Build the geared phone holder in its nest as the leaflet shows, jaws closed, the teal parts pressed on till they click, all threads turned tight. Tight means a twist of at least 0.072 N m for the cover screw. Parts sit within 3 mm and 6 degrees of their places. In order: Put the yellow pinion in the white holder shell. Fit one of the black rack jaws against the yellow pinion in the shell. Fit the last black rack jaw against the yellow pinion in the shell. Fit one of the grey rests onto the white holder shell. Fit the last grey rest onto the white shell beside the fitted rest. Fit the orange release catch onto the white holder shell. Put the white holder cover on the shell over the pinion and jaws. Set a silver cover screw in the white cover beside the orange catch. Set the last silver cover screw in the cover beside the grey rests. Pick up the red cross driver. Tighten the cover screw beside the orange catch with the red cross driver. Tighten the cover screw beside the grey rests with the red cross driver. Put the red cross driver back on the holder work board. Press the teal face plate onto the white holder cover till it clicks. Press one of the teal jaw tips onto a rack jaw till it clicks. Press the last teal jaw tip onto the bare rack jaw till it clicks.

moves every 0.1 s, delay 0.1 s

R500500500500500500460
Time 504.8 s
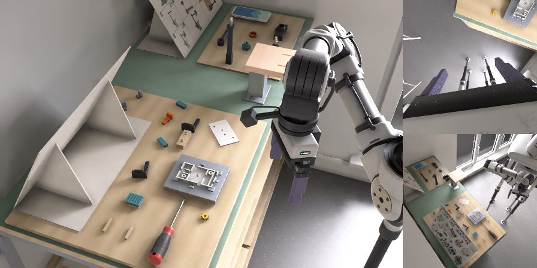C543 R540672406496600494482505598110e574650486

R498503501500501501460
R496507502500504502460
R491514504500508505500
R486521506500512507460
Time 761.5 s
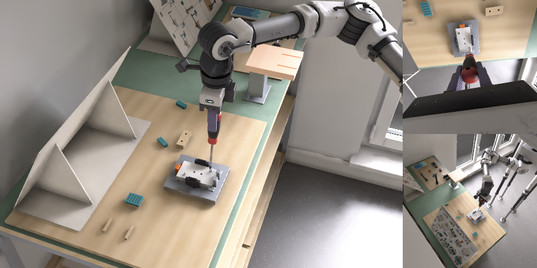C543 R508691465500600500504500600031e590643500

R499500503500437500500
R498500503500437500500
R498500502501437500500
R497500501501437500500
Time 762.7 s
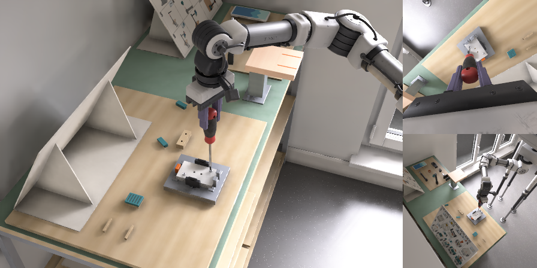C543 R505691465500600500446500416031e587650500

R499500498500461500500
R500503499500486500500
R500505501500512500500
R501504502500526500500
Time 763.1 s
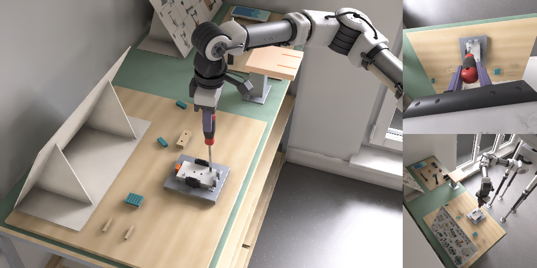C543 R505692465500600500475500403031e586649499

R500502501500521500500
R500502500500509500500
R500502500500502500500
hold
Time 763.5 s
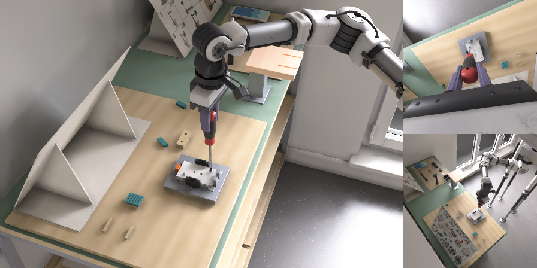C543 R505692465500600500453500412031e587648500

hold
R500502501500523500500
R501503502499546500500
R502503503499560500500
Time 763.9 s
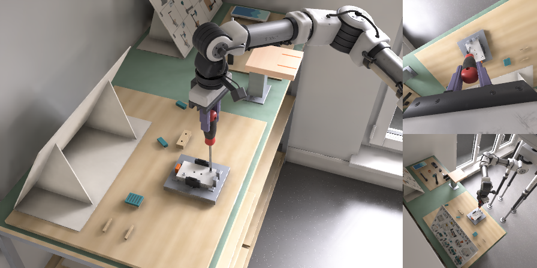C543 R506692465500600500437500422031e587648500

R502503502499561500500
R502503502499561500500e504487499
R502503501500560500500
R502503500500561500500
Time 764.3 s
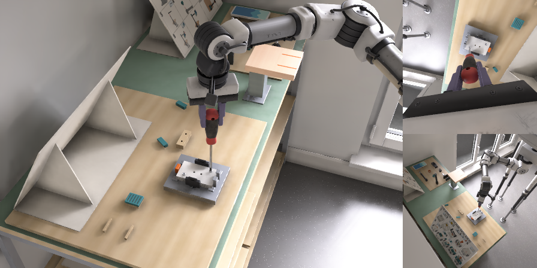C543 R507692466500600499400500504031e590642500

R502503500500561500500
R502503499500561500500
R502503499500561501500
R501503498500561501500
